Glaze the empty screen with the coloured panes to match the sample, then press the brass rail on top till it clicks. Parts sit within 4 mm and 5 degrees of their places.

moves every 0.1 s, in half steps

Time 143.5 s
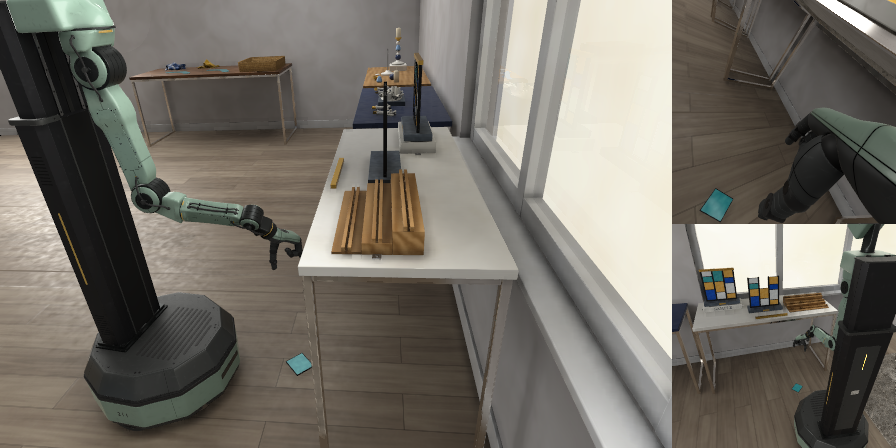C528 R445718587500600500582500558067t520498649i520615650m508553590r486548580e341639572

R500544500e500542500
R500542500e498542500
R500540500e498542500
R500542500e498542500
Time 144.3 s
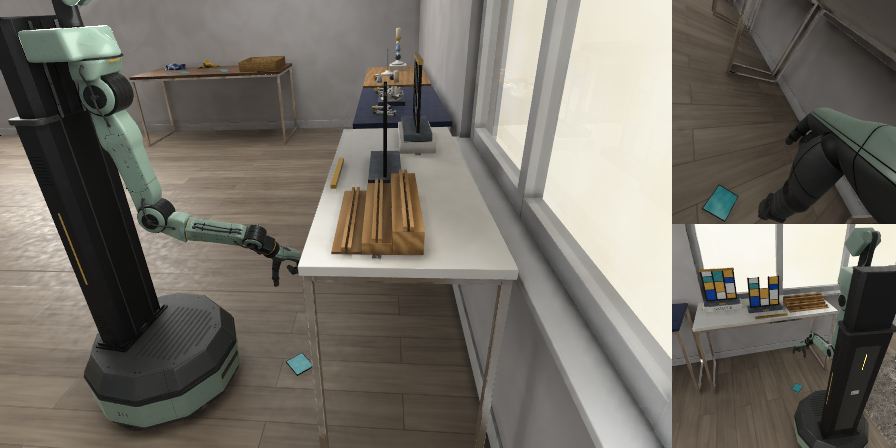C528 R445735587500600500582500558067t520498649i520615650m508553590r486548580e341657572

R500544500e500542500
R500540500e498542500
R500538500e498542500
R500540500e498542500
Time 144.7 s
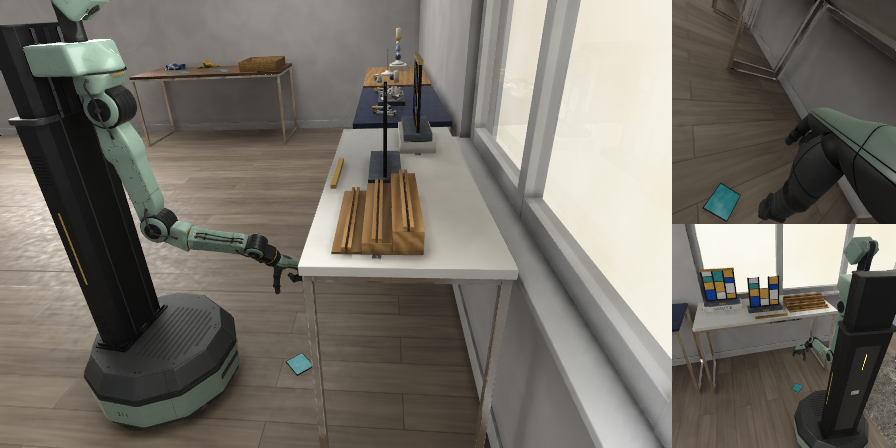C528 R445744587500600500582500558067t520498649i520615650m508553590r486548580e340667572

R500544500e500542500
R500542500e500542500
R500542500e498542500
R500544500e500542500
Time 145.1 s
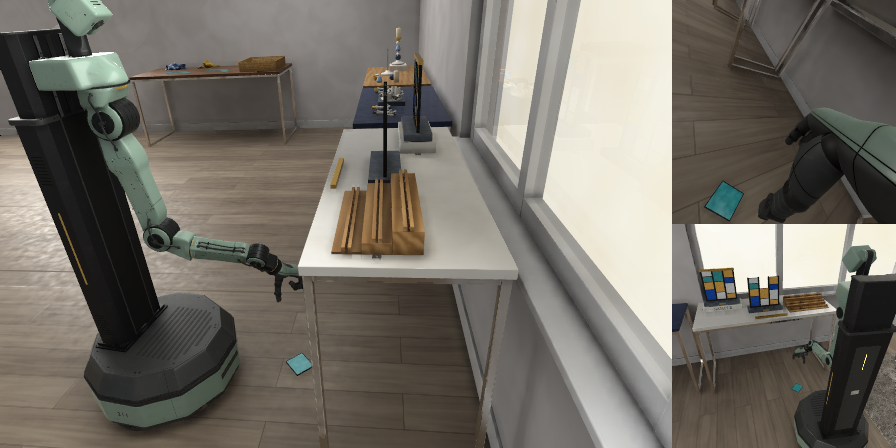C528 R445754587500600500582500558067t520498649i520615650m508553590r486548580e341676572

R500542500e498542500
R500540500e498542500
R500540500e498542500
R500542500e498542500
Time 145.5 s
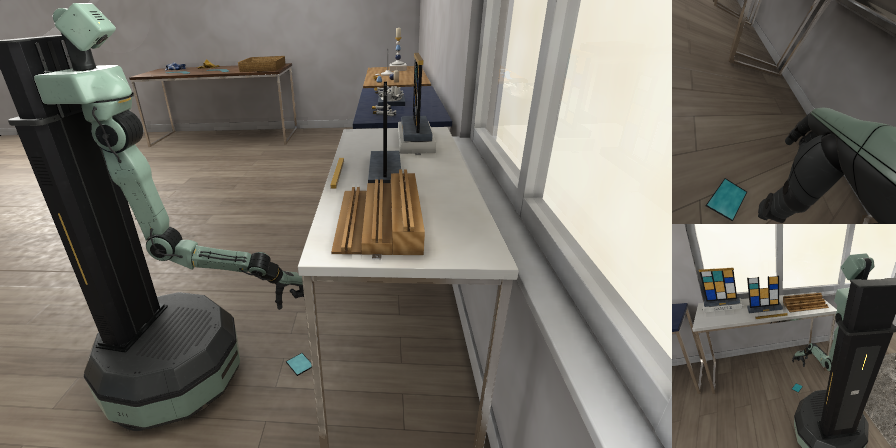C528 R445763587500600500582500558067t520498649i520615650m508553590r486548580e340685572

R500538500e498542500
R500532500e496542500
R500526500e496536500
R500520500e498524500
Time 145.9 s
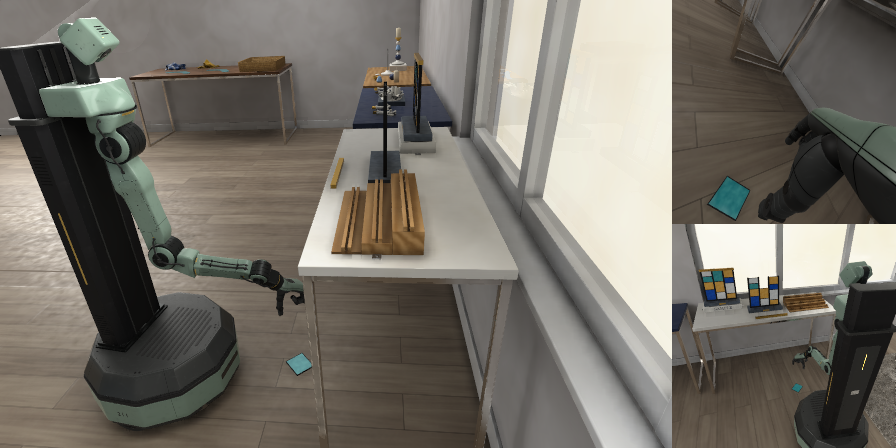C528 R445771587500600500582500558067t520498649i520615650m508553590r486548580e340694572

R500514500e500514500
R500508500
hold
hold
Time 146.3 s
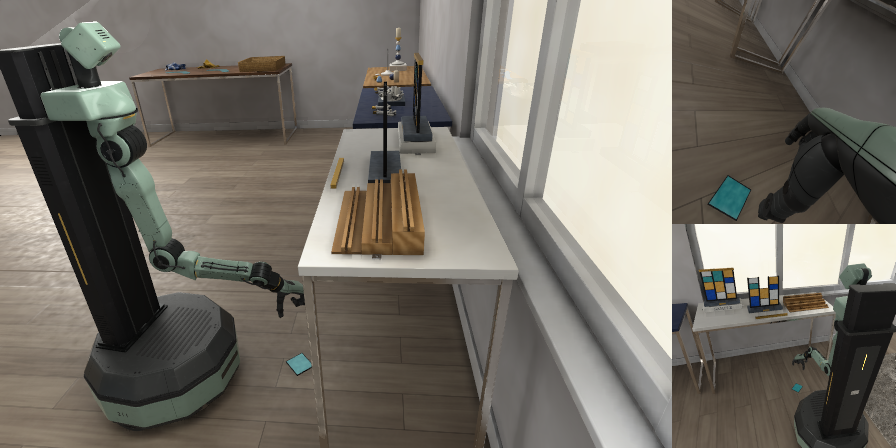C528 R445773587500600500582500558067t520498649i520615650m508553590r486548580e340696572

hold
R500502500
R500506500e500506500
R500516500e498516500
R500524500e498526500
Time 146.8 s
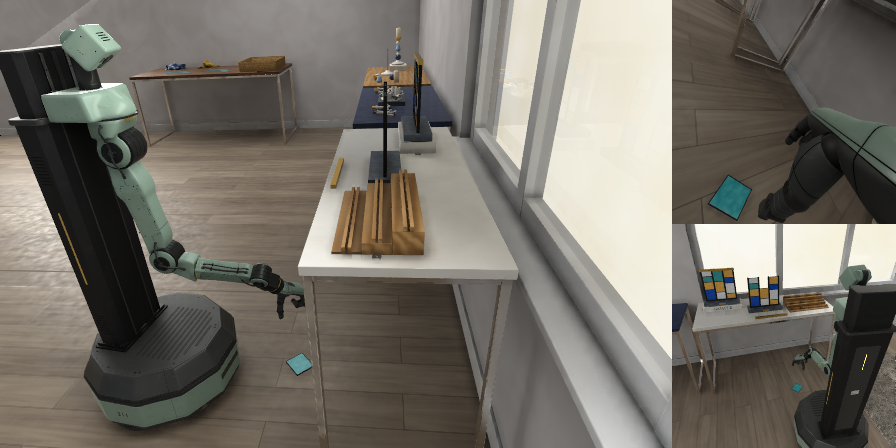C528 R445776587500600500582500558067t520498649i520615650m508553590r486548580e340697572

R500532500e498532500
R500540500e500538500
R500548500e502542500
R500554500e502542500
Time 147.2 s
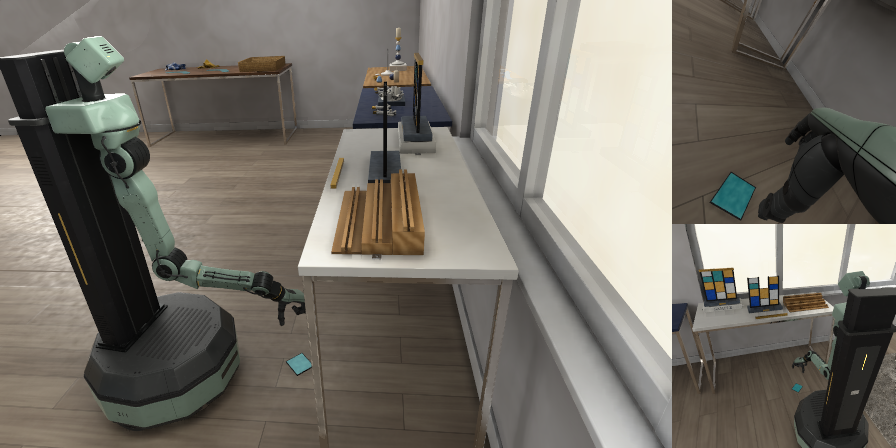C528 R445785587500600500582500558067t520498649i520615650m508553590r486548580e340706572

R500548500e500542500
R500544500e500542500
R500542500e498542500
R500542500e498542500
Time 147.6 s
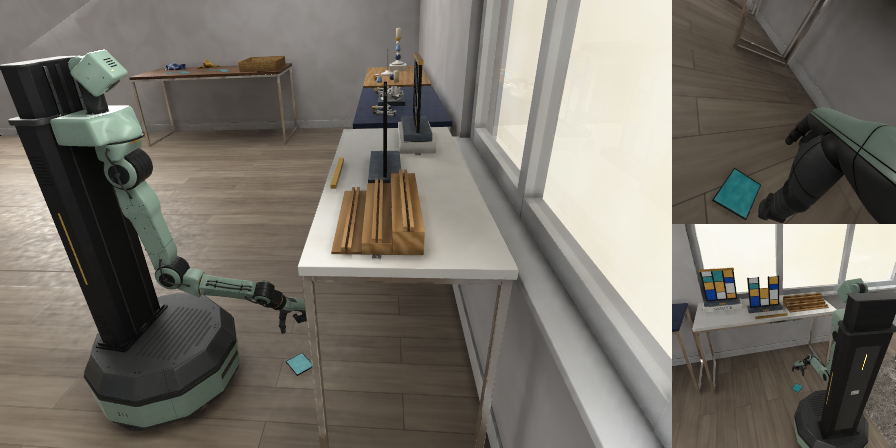C528 R445795587500600500582500558067t520498649i520615650m508553590r486548580e341715572

R500542500e498542500
R500540500e498542500
R500540500e498542500
R500542500e498542500
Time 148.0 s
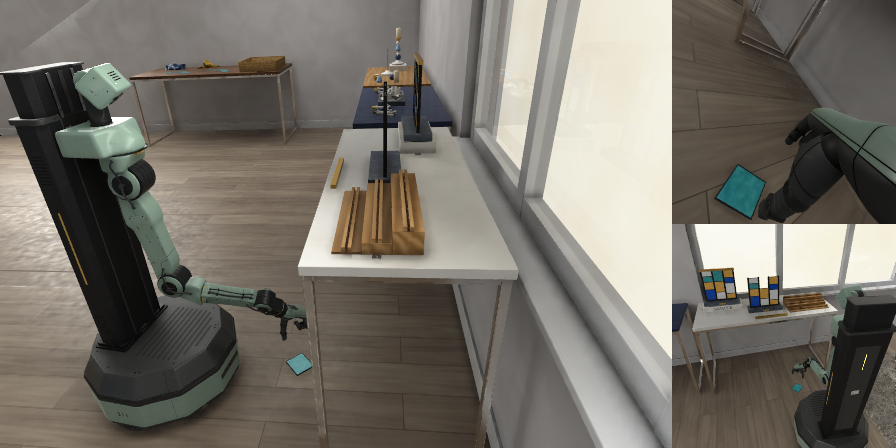C528 R445804587500600500582500558067t520498649i520615650m508553590r486548580e341724572

R498546500e500542500
R500542500e498542500
R500540500e498542500
R500540500e500542500
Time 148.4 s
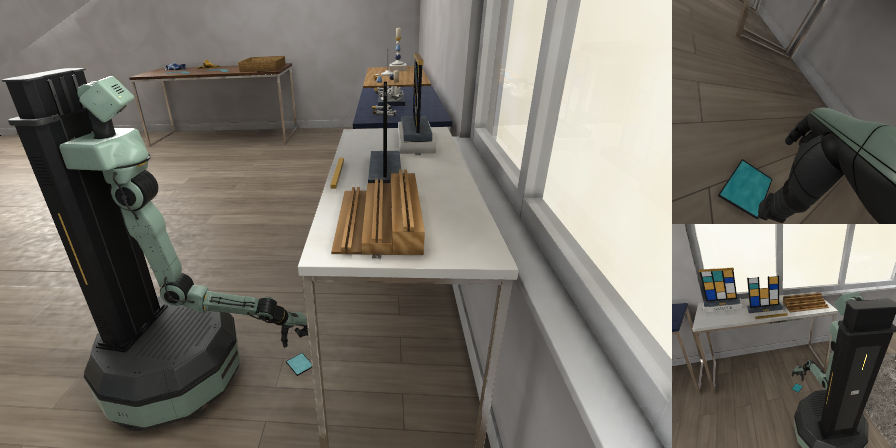C528 R445813587500600500582500558067t520498649i520615650m508553590r486548580e341734572

R500542500e500542500
R500540500e500542500
R500542500e500542500
R500542500e500542500
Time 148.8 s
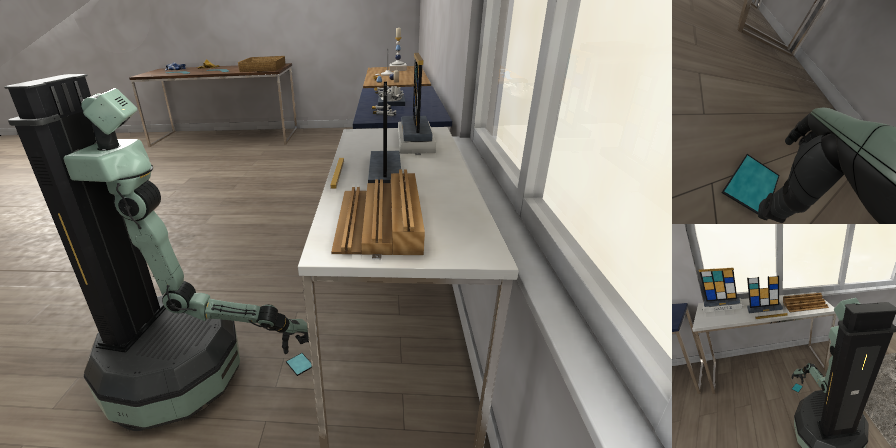C528 R445823587500600500582500558067t520498649i520615650m508553590r486548580e341743572

R500542500e500542500
R500540500e498542500
R500542500e498542500
R500538500e498542500
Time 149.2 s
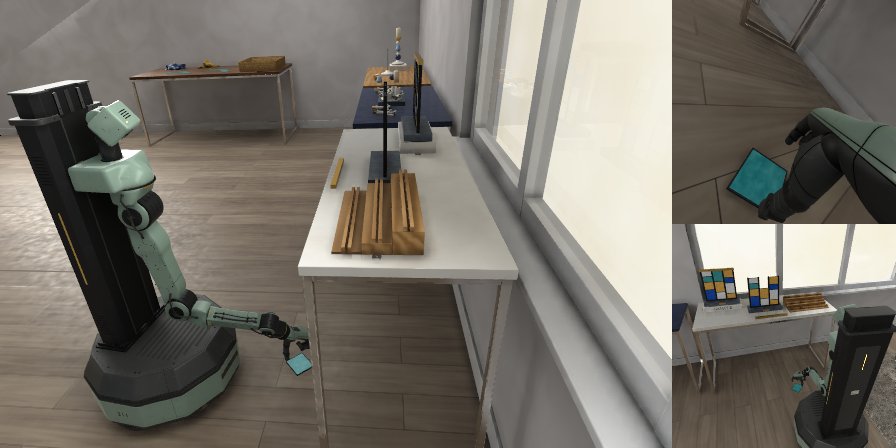C528 R445832587500600500582500558067t520498649i520615650m508553590r486548580e340752572

R500530500e496542500
R500520500e496530500
R500510500e498514500
hold
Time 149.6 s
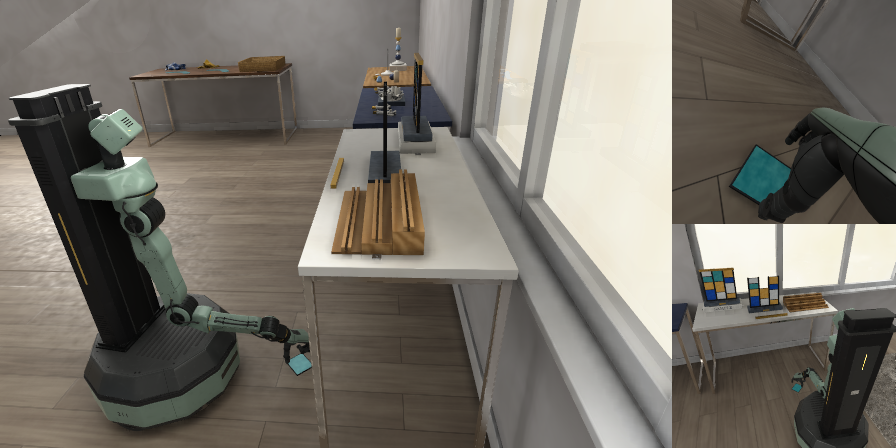C528 R445836587500600500582500558067t520498649i520615650m508553590r486548580e340759572

hold
hold
R500502500
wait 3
R500502500
Re502490500
Re506478500
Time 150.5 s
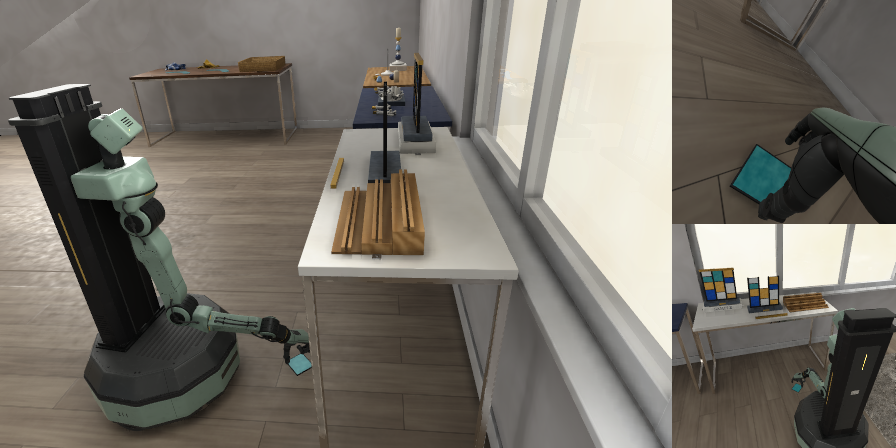C528 R445836587500600500582500558067t520498649i520615650m508553590r486548580e340758572

Re508470500
Re510466499
Re512464499
Re512464499
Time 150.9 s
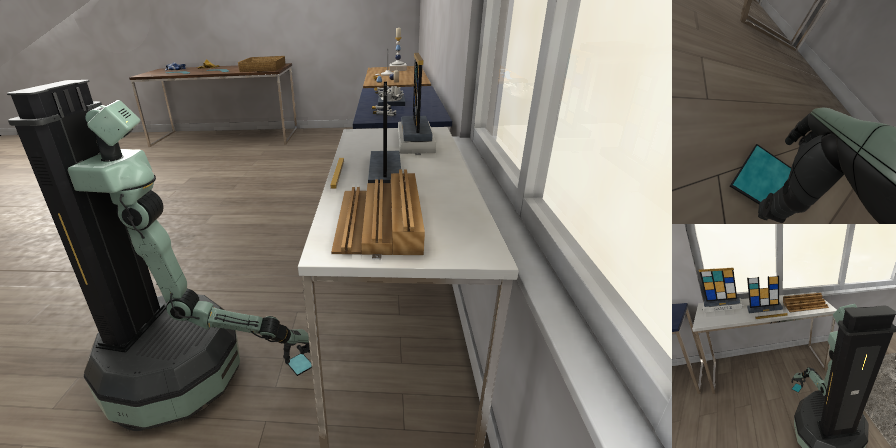C528 R445836587500600500582500558067t520498649i520615650m508553590r486548580e342751572

Re510470499
R500500500e508478500
R500498500e504486500
hold
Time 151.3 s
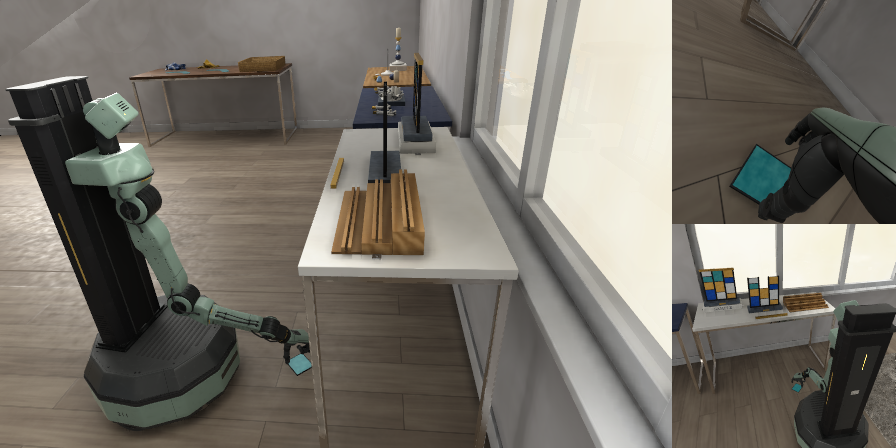C528 R445836587500600500582500558067t520498649i520615650m508553590r486548580e344745572

hold
hold
hold
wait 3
R498510498
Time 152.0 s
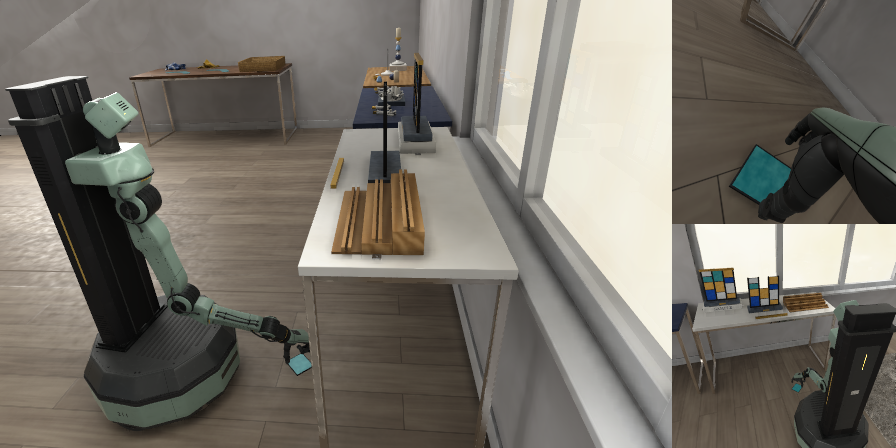C528 R445836587500600500582500558067t520498649i520615650m508553590r486548580e344745572

R498520498
R498526500
R500528500
R498530500
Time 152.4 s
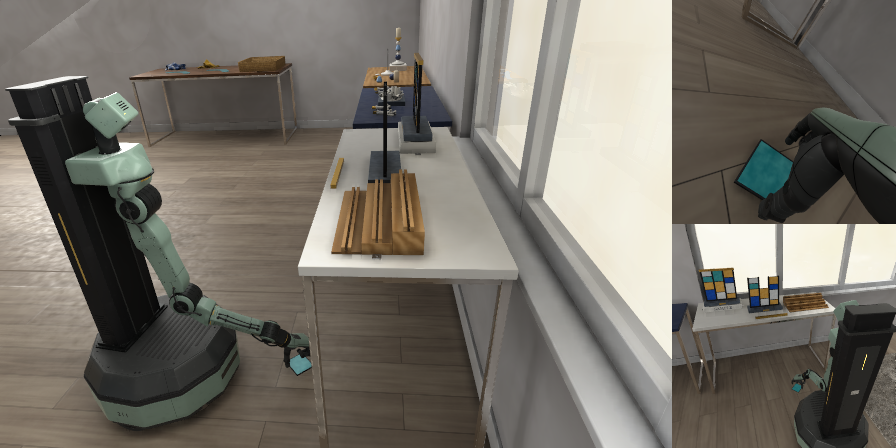C528 R445841587500600500582500558067t520498649i520615650m508553590r486548580e347745572

R498530498
R498524498
R500518498
R500510500
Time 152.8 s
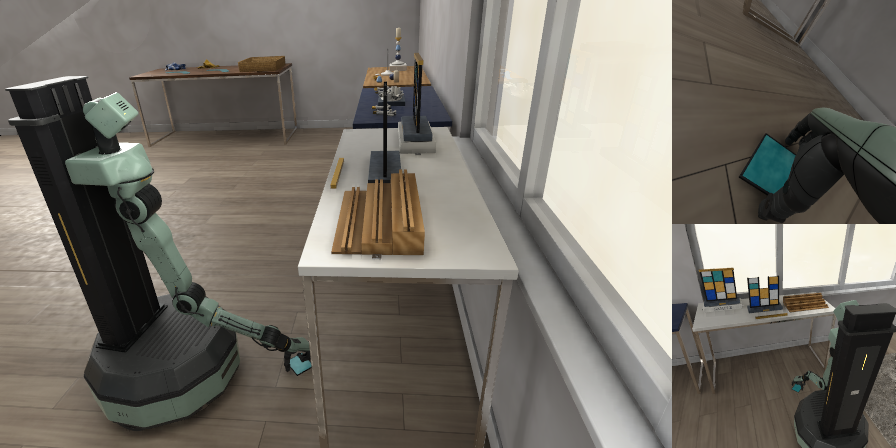C528 R445847587500600500582500558067t520497649i520615650m508553590r486548580e350744571

hold
Rt499500500
hold
Rt499503500i499499500
Rt500506500i500496500
hold
R498504500t500507500i500495500
Rt500507500i500495500
Rt500508500i500494500
Rt500508500i500494500
Rt500508501i500493501
Rt500508501i500493501
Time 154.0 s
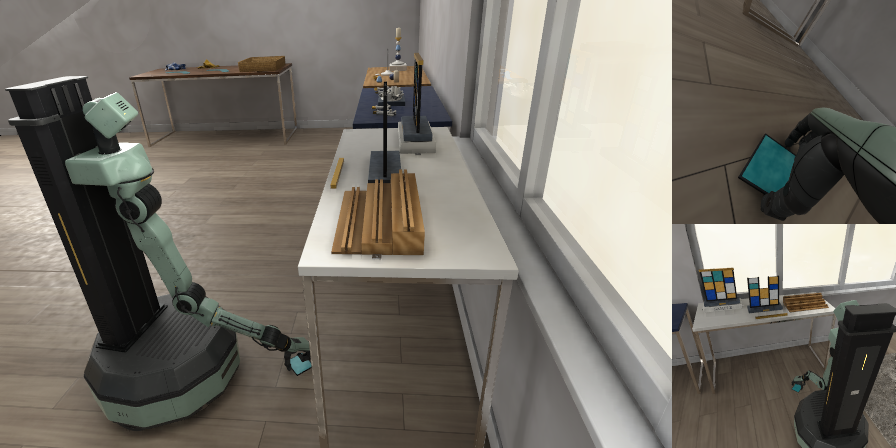C528 R445847587500600500582500558058t520504648i519609650m508553590r486548580e350744571

Rt500503500
Ri500495500
hold
Rt500501501
Ri501494500
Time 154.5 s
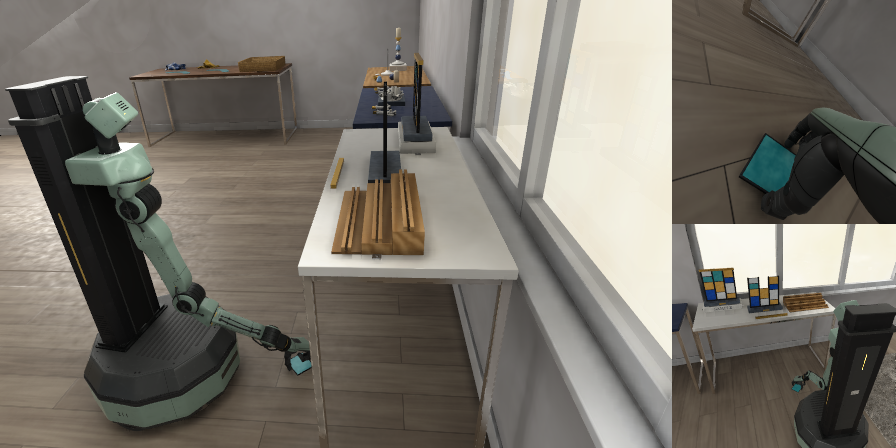C528 R445846587500600500582500558056t520505648i519606650m508553590r486548580e350744571

hold
Rt500505500i501497500
Rt499509500i500494501m500500497r500500498
Rm500499496r500500496
Rt500508500i501493500m500500496
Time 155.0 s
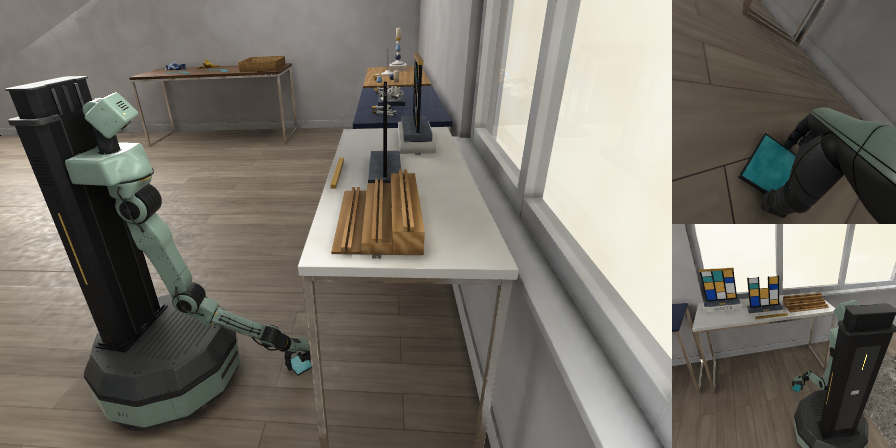C528 R445846587500600500582500558054t519506649i519605650m508553587r486548578e350744571

Ri501493500m500500497r500501497
hold
hold
R496502500
R496500500
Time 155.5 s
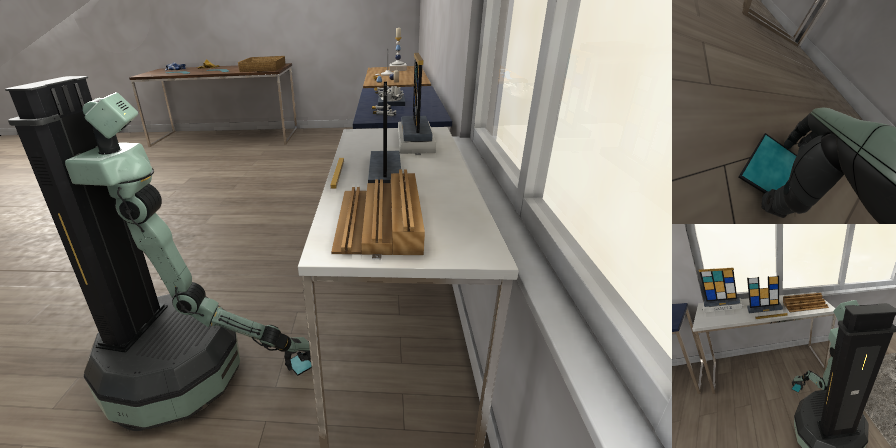C528 R445846587500600500582500558053t520507649i519605650m508553584r486549575e350744571

R498498500
hold
Rt501507500i500492500m500500499r500500499
Rt501507500
Rt500508500
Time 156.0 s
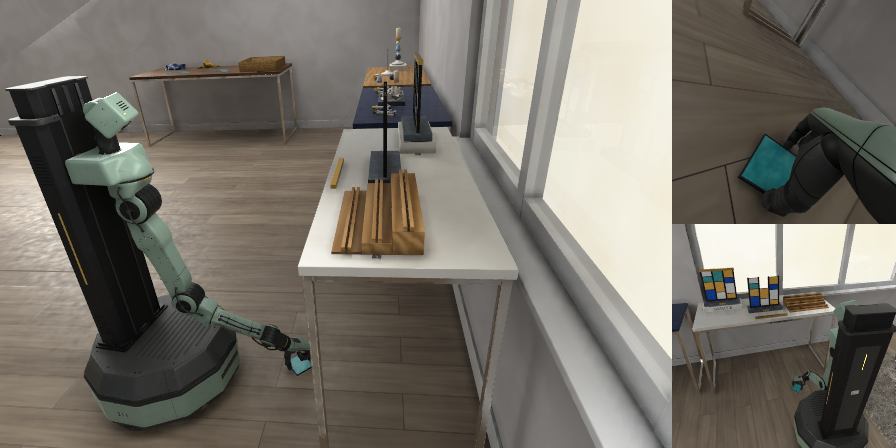C528 R445846587500600500582500558051t520508649i519603650m508553583r486549574e349744571

Rt500508500i500493500
Rt500508500i501493500
hold
Rt500510500i501491500m500500499r500500499
Rt500511500i501490500m500500498
Rt500512500i501490500m500500498r500501498
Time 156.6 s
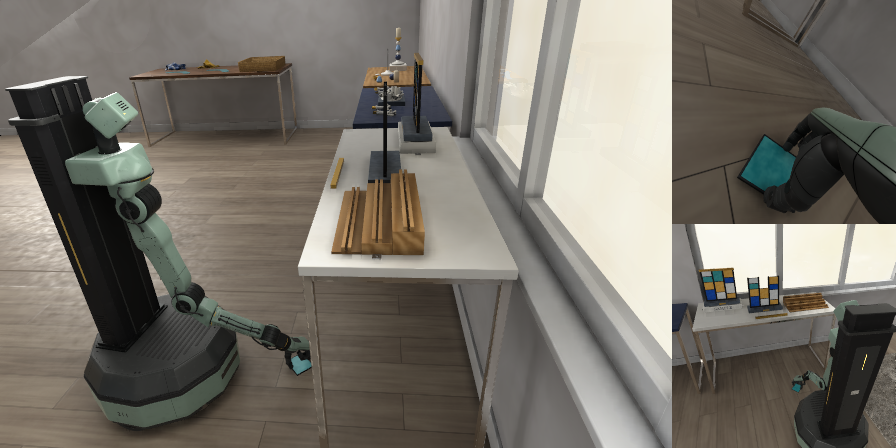C528 R445845587500600500582500558043t520513649i520598650m508553583r486549573e349744571

Rt501511499i501490499m500500498r500501498
Rt501512499i501489499m500501498r500501498
Ri501488499m500501497r500500498
Rt500514499i501487499r500500498
Ri501486499m500500498r500501498
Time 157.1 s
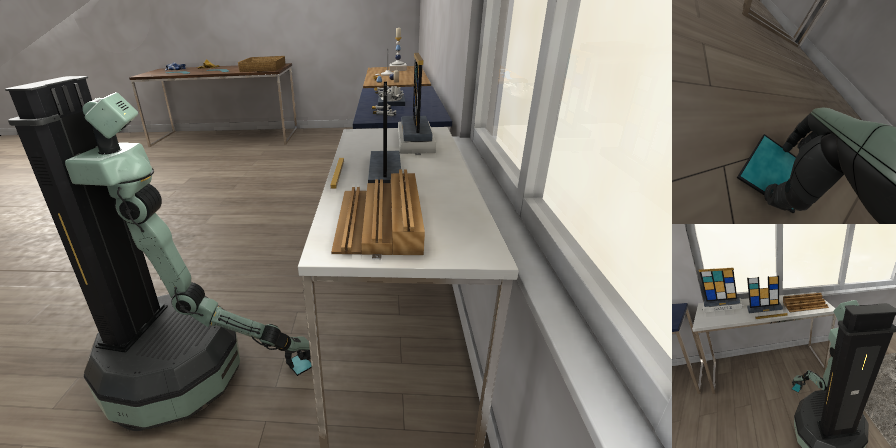C528 R445845587500600500582500558040t520516649i520596650m508554578r486551570e349744571

Rt501515498m500500498r500501498
hold
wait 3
R498500500
R498492500
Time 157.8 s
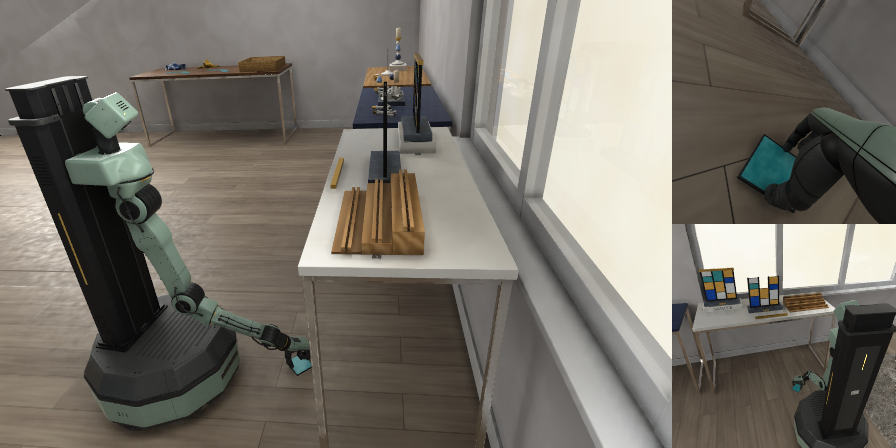C528 R445845587500600500582500558040t520516649i519596650m508554577r486551568e349745571

R500484500
R502478500
R500478500
R500480500
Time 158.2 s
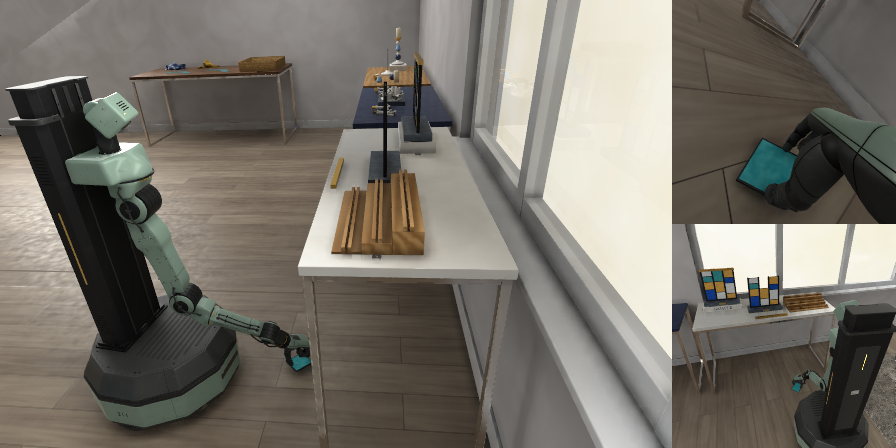C528 R444841587500600500582500558040t520516649i519597650m508554577r486551568e346745572

R500482500
R500484500
R500490500
hold
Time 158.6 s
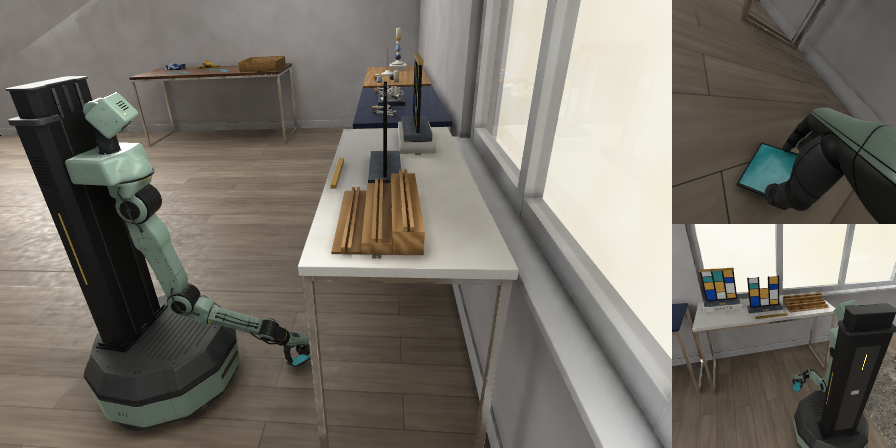C528 R444838587500600500582500558040t520516649i519597650m508554576r486551568e345745572

hold
R504498500
R506496498
R510492493
